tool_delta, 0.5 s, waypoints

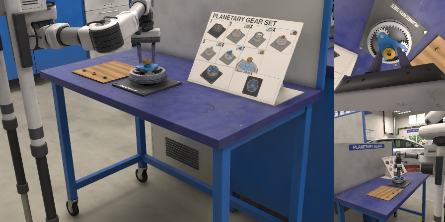R -95 444 1681, 1 100 0, -100 1 5, 42. Base. Camera 549, -1 37 93, 100 4 0

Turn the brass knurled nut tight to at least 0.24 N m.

R500500500500500376500 B500500500
